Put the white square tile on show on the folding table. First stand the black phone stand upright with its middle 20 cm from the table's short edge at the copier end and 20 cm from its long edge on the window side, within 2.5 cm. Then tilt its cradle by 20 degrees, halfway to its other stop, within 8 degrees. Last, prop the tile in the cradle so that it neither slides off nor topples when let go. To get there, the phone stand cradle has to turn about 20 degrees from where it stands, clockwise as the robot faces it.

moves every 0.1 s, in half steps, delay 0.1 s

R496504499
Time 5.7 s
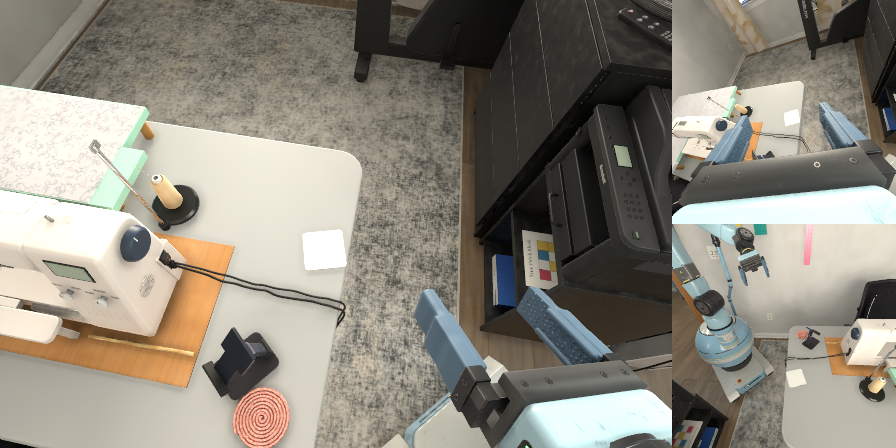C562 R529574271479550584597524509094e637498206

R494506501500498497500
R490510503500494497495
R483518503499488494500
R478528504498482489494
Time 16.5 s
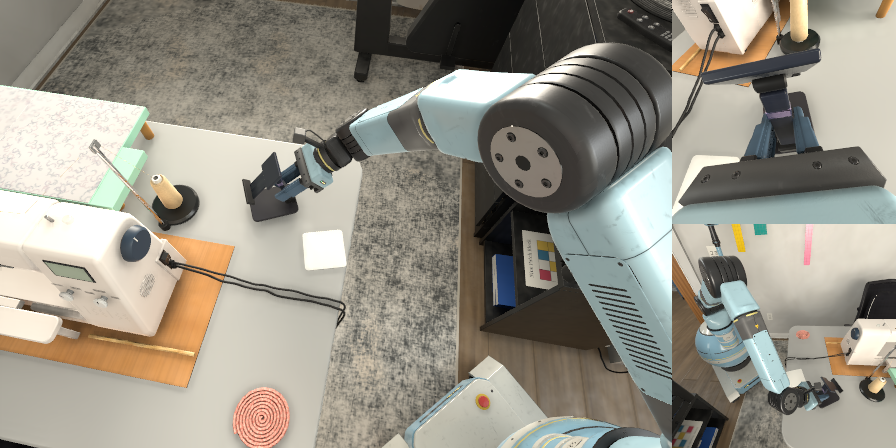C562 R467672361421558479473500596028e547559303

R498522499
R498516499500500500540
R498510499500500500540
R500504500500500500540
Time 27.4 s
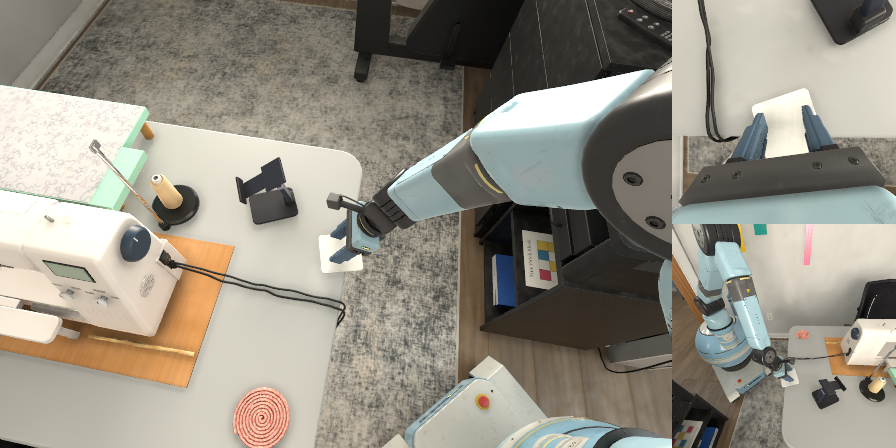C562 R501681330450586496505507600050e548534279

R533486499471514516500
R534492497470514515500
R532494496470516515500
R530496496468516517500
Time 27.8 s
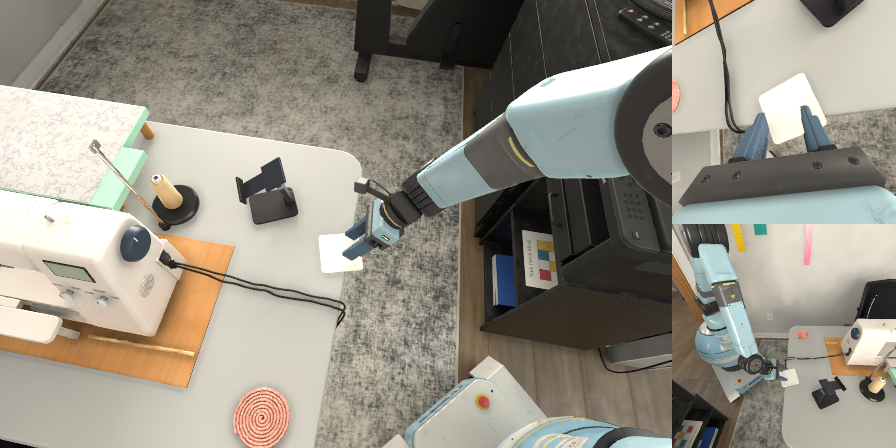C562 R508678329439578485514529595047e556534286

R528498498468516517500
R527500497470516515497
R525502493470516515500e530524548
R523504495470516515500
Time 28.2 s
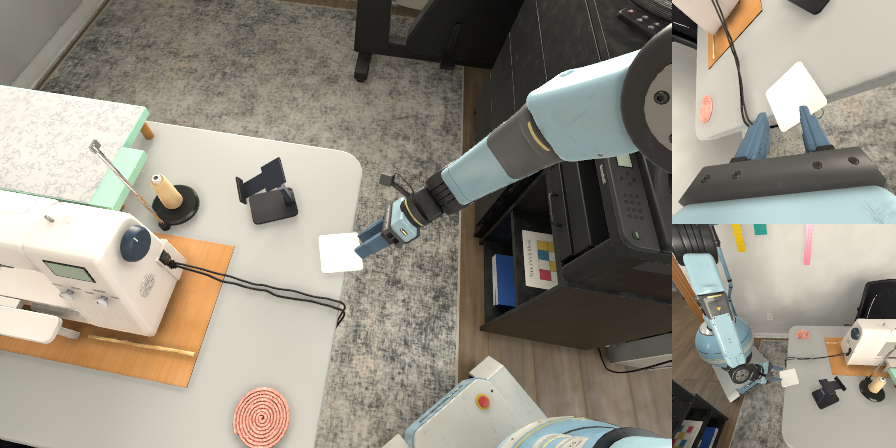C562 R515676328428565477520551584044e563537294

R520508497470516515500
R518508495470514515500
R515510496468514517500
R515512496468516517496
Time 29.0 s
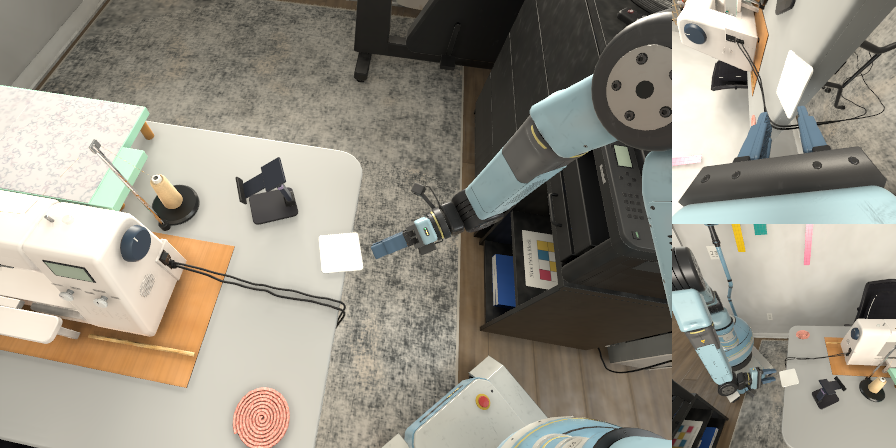C562 R522680327410534473519586547039e573551313

R502516497471516516500
R501518498470516515500
R495518497470516515497
R494518498470516515500
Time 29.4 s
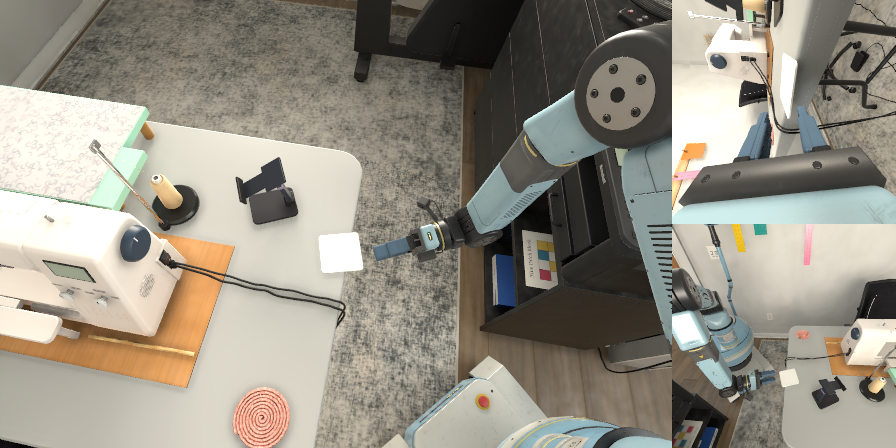C562 R522683326404517479512596525036e579561321

R490518500471516516500
R484518501474514513500
R475514497480510511500
R467510494488506506500
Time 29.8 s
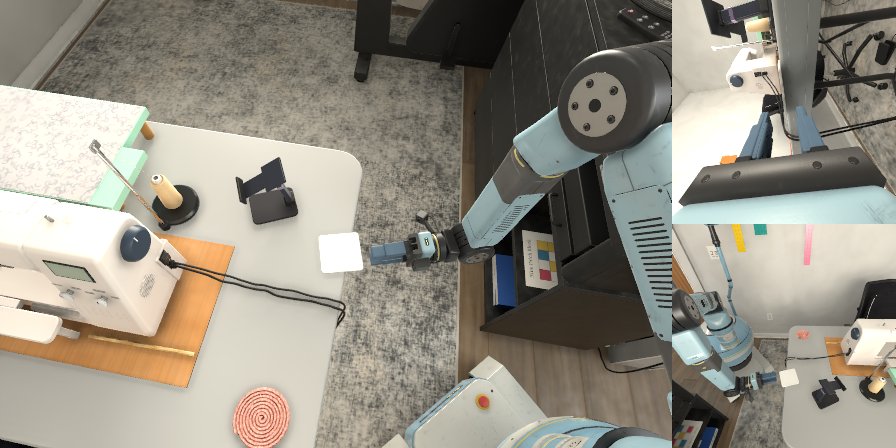C562 R520686326401503487503600504036e582572328

R462506495e489514502
R460504494
R467502494500500500500
R481502496
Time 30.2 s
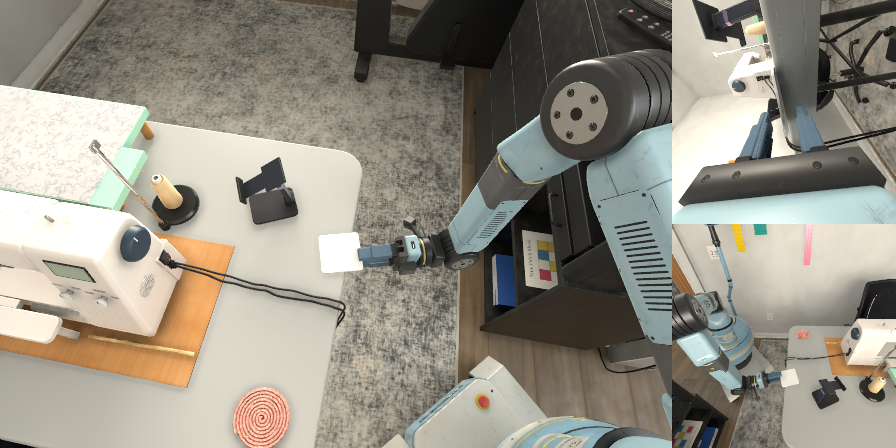C562 R512687326401500489500600501036e579576329

R490502498
hold
hold
R498502499500500500465
hold
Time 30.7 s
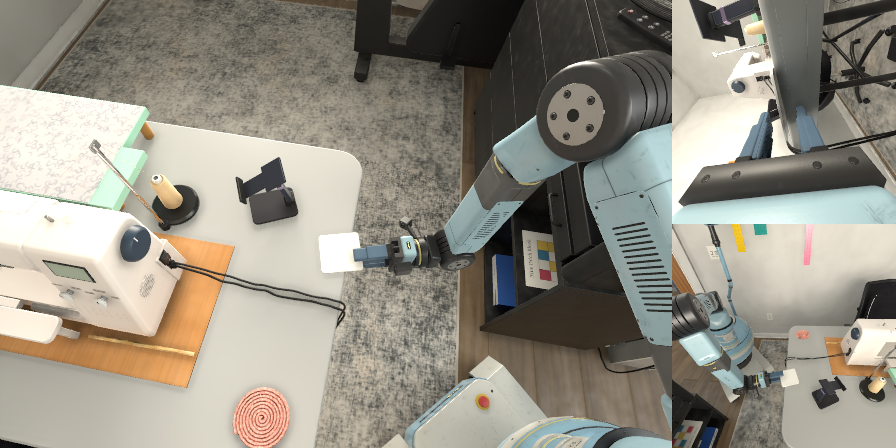C562 R510687325401500489500600501036e578576328

hold
hold
hold
hold
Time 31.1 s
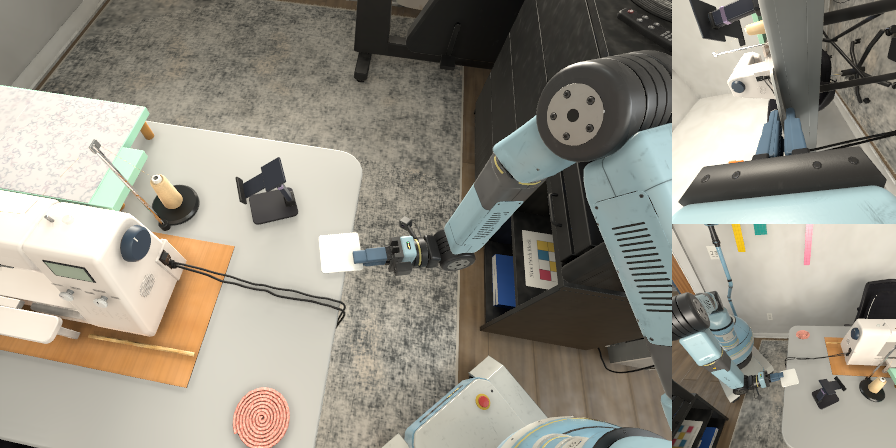C562 R510687325401500489500600500005e578576328

hold
hold
hold
R500496500
R497486500501502498500
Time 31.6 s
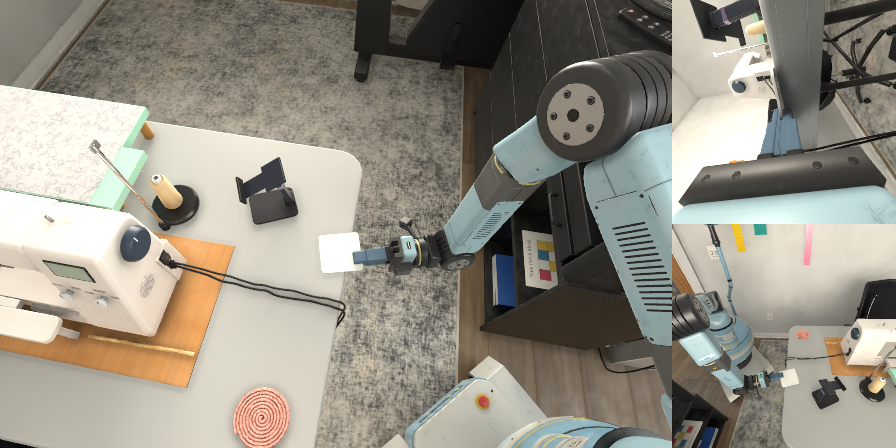C562 R510686325401500489500600500002e578576328

R497470500501504498500
R496456499501508498500
R492440501504514498500
R488428504508520496500
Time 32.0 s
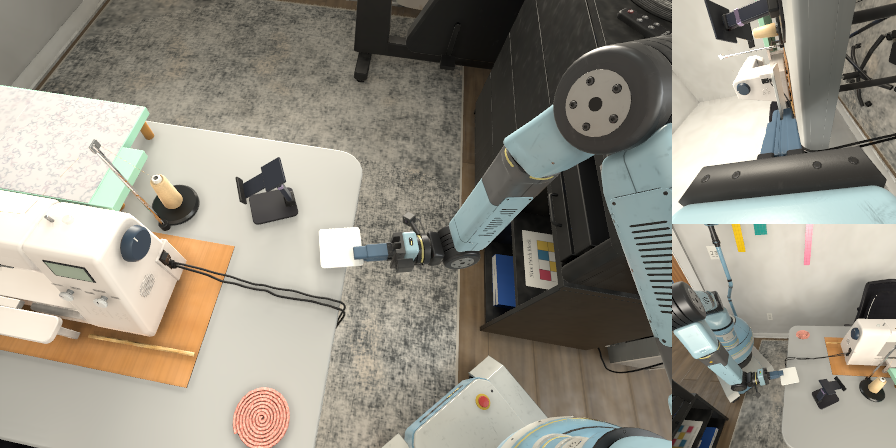C562 R510679326400501494501600501002e579569326

R487418505509528494500
R487416505510534493500
R479420505512534494500
R474428506512534494500
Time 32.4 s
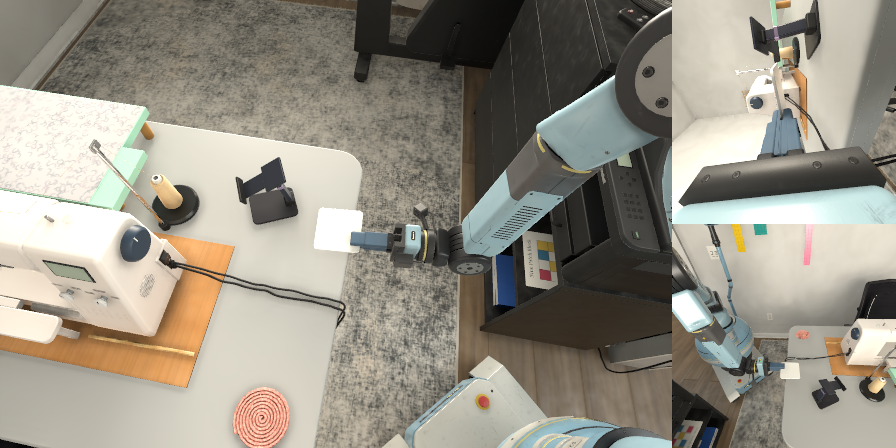C562 R507661327401506515507599507002e580551315

R463442503512536494500
R453458501512536494500
R437476499512536494500
R428488498510536493500
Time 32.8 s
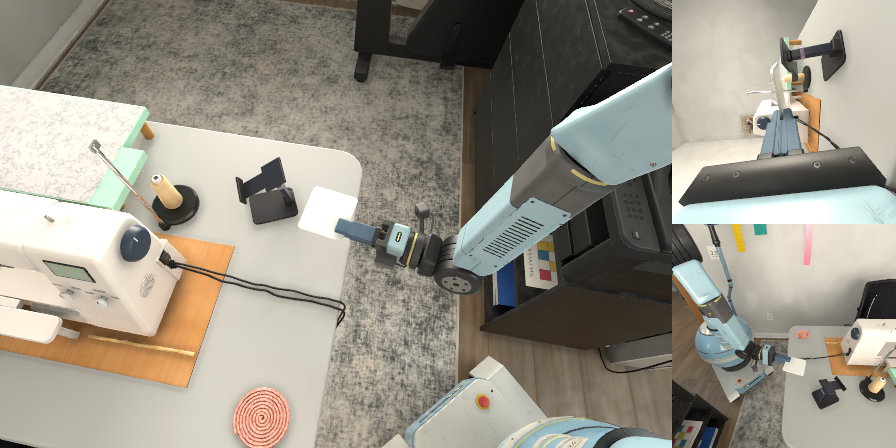C562 R499649328409508540515598513002e574537301

R425494496511536491500
R425496496513536492500
R422496496512538494500
R422498496512538494500
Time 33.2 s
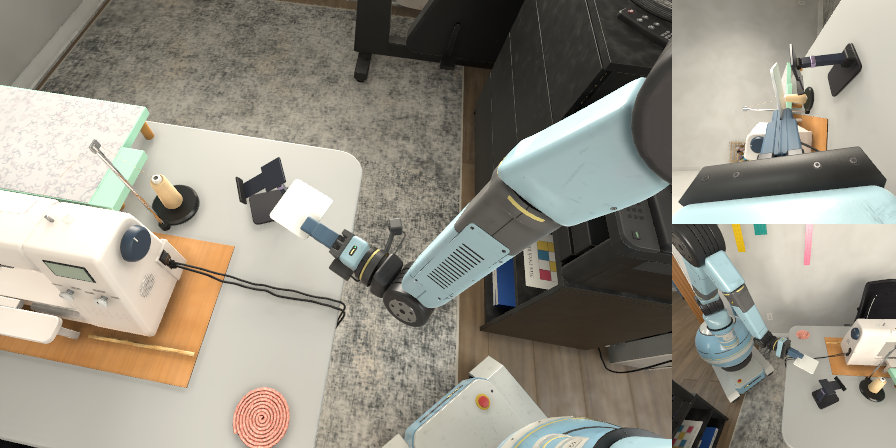C562 R484647328423509563524596516002e560536291

R423496495511536491500
R425496496511536491500
R426496497512536494500e448524470
R428500501512534494500e452530478
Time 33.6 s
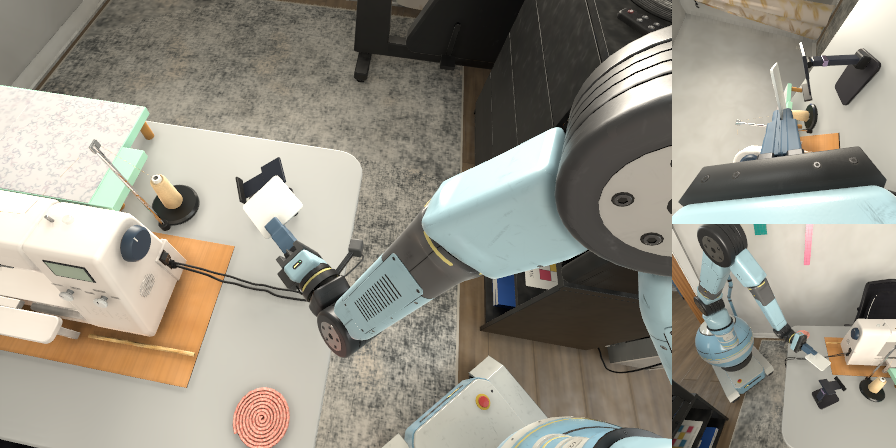C562 R468645327443507582534593516002e544539281

R439504513509530494500e459532488
R453510525509526494500e468532497
R469518547508522496500e479534512
R482524561505518496500e488534524
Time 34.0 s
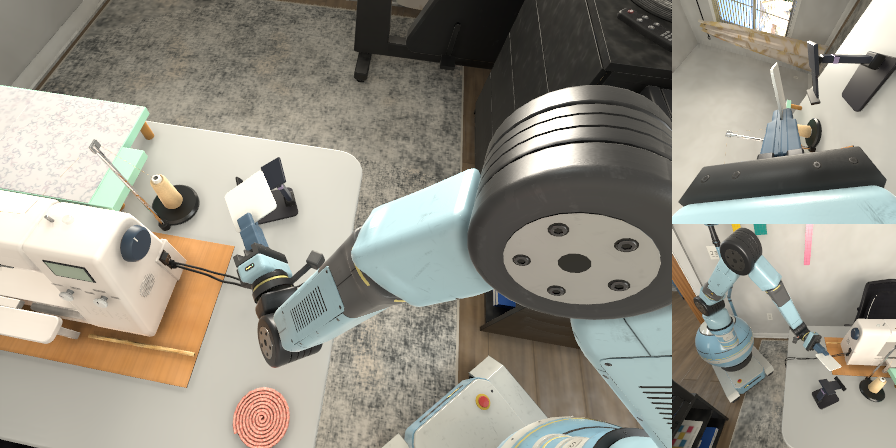C562 R457646331462503592541590514002e532548277

R490528569505514496500
R494530567504512498500
R497528559504510498500
R498520545
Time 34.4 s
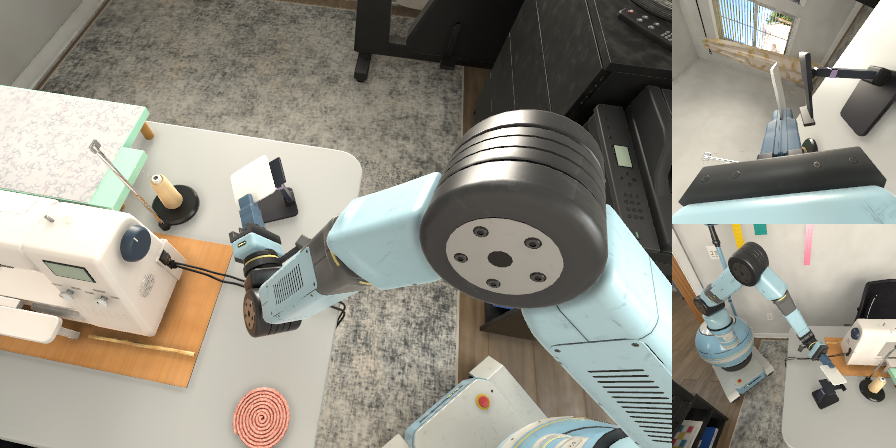C562 R456652346472501596545589512002e528557281

R498514530501502498500
R500510517
R498508506
hold
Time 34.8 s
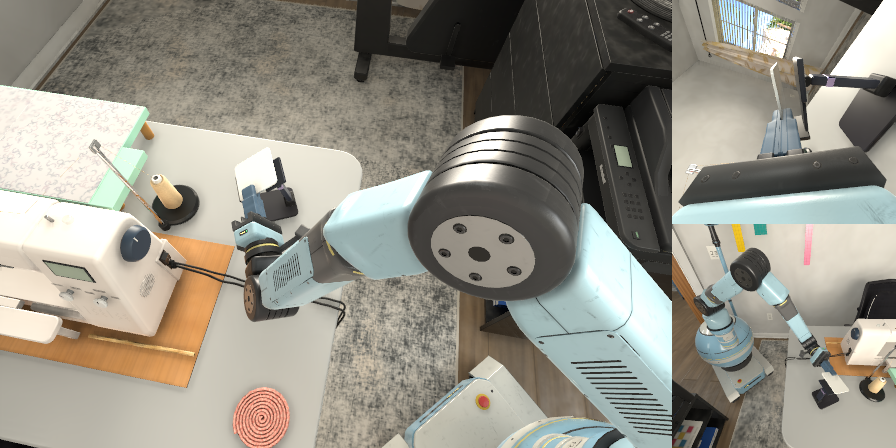C562 R456654351474500596546588512002e527561284

hold
hold
R500508500
R502516501
R503524502502502501500e509508519
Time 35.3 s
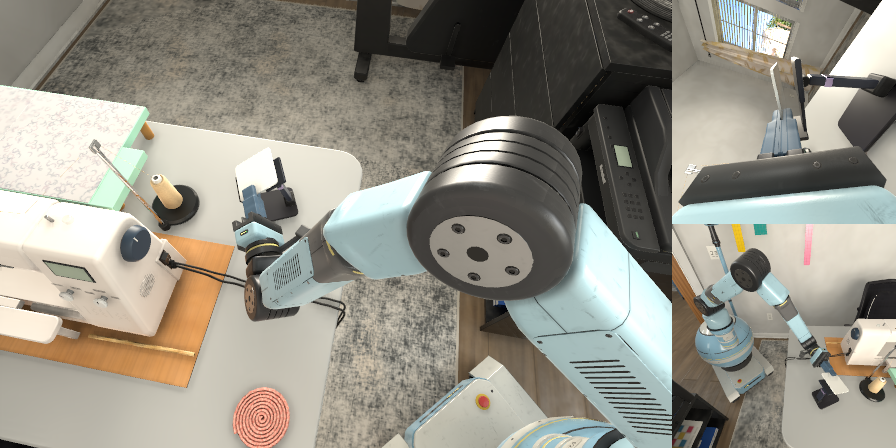C562 R456655352473500596546588512002e527561284

R504524501
R503522502
R500516500
R497512498
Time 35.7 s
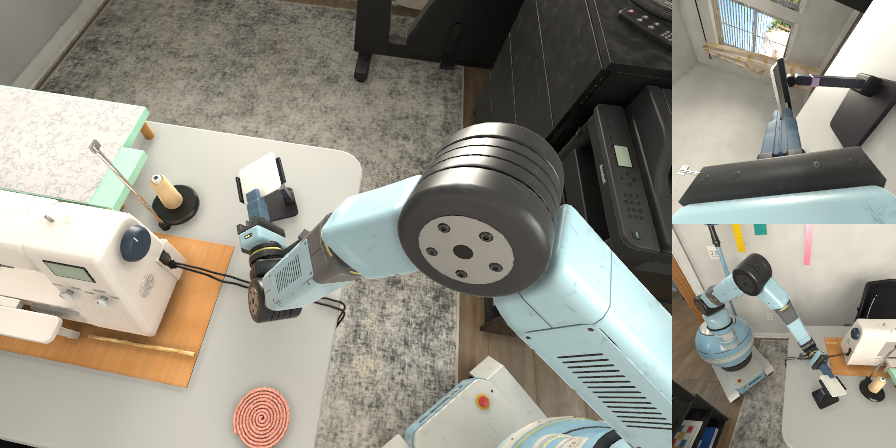C562 R457659352474500597545588512002e526565286

hold
R496504499
hold
hold
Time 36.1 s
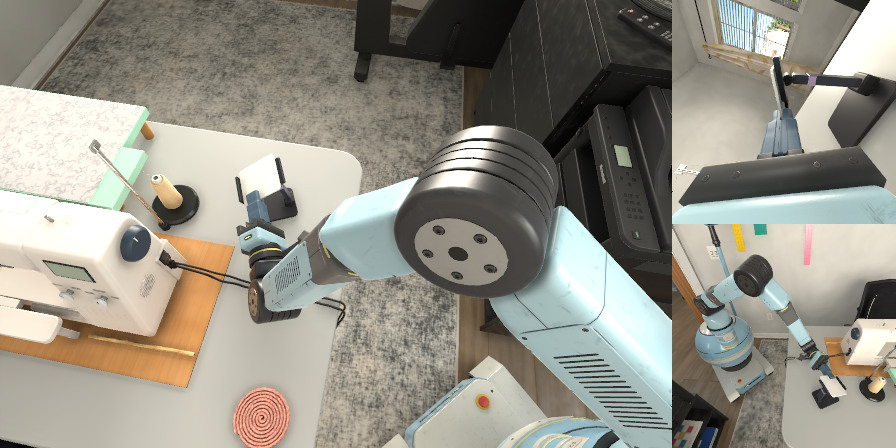C562 R457660352474500597545588512002e525566286

R498504499
R498504499500500500516
hold
hold
hold
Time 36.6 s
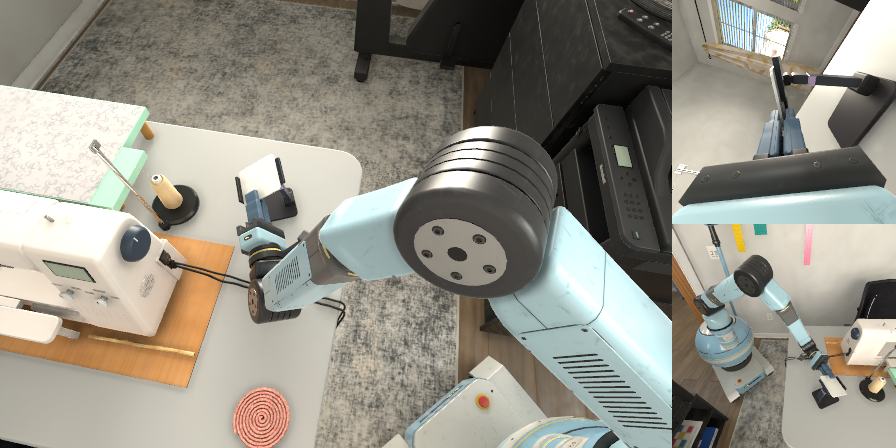C562 R457660352474500597545588512013e525566286

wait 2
R498502499
R501502491
R504502481500500500504
R507500466
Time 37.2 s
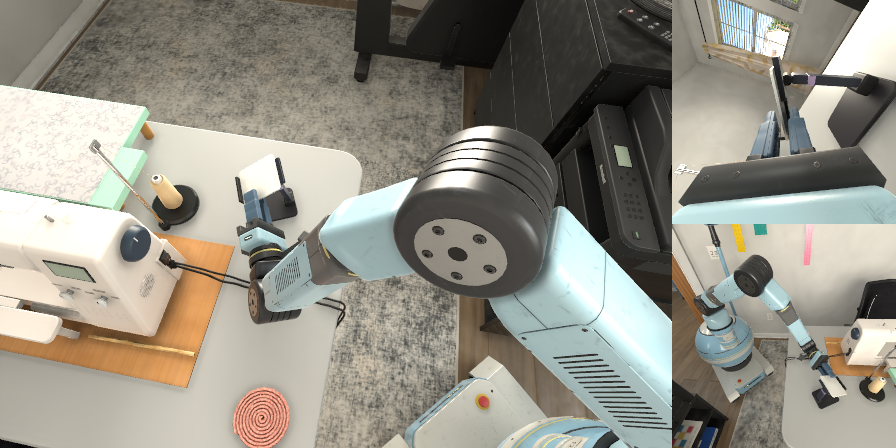C562 R457660351474500597545588512018e525566286

R512498452500500500516
R515488437e514464488
R516476428500500500511e517456483
R520464423e522446476
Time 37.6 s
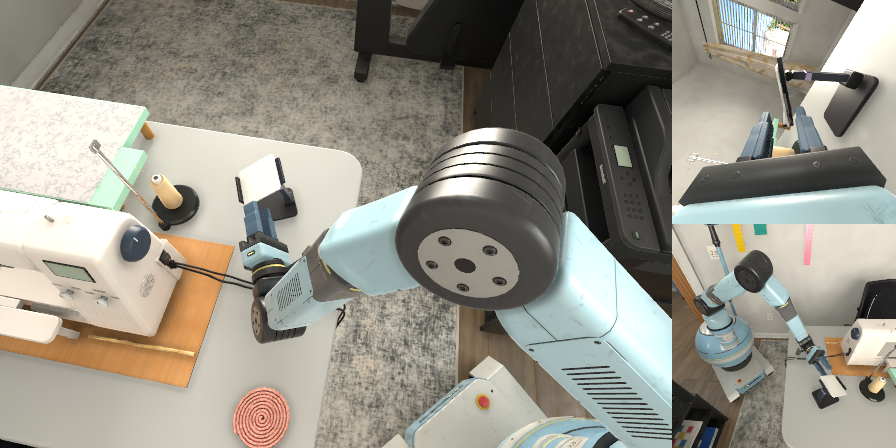C562 R460659341474500597545588512034e525562282

R520460423e522442472
R517466441e523450477
R508478461e519464487
R503490482e517478497
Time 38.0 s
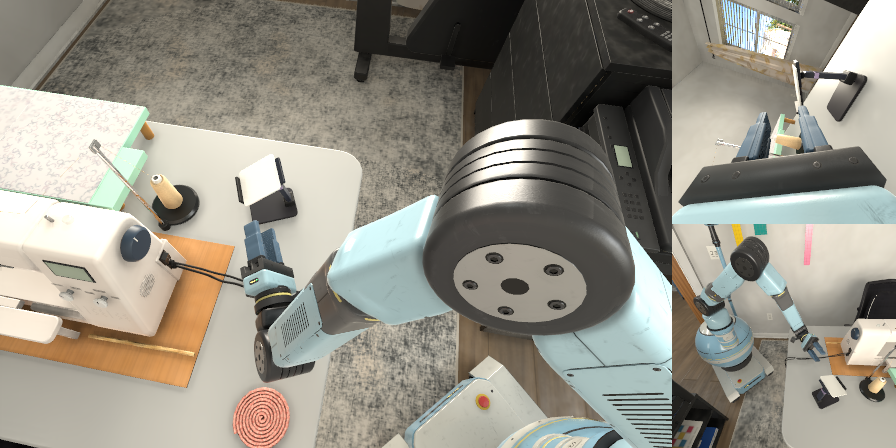C562 R464650326474500597545588512041e527553276

hold
hold
hold
hold
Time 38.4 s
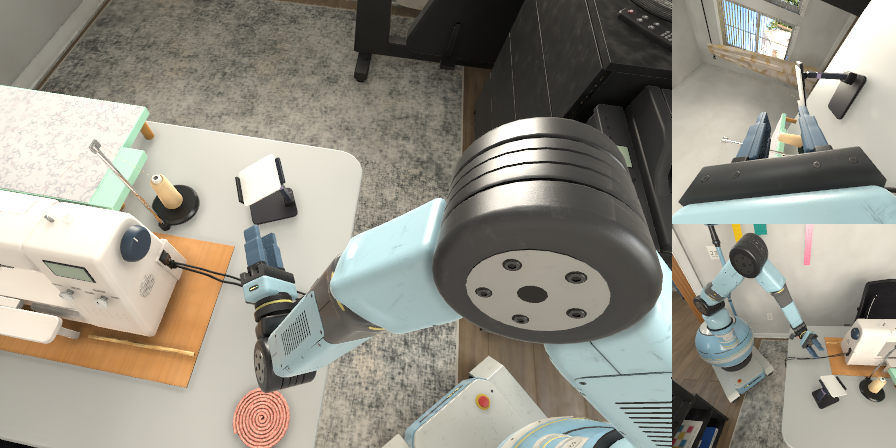C562 R464649324474500597545588512041e527552274

hold
hold
hold
hold
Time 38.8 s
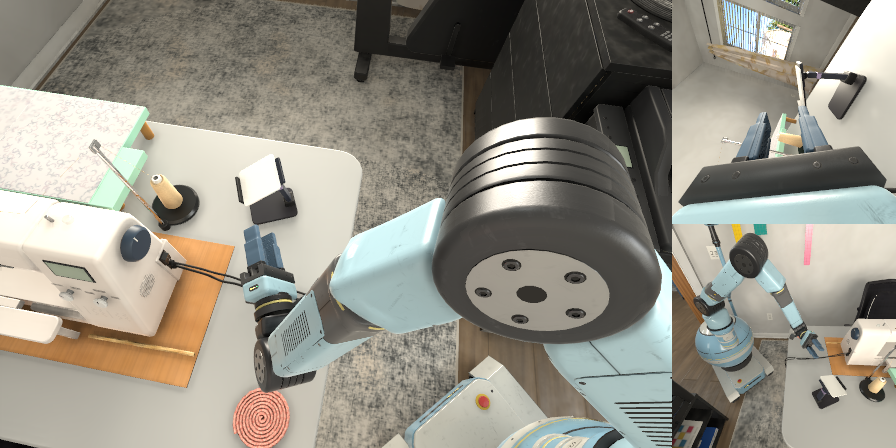C562 R464649324474500597545588512041e527552274

hold
hold
hold
hold
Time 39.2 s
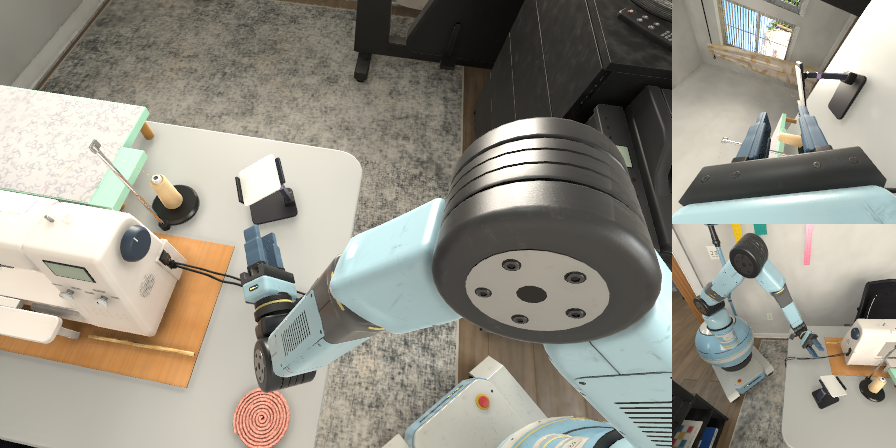C562 R464649324474500597545588512041e527552274

done
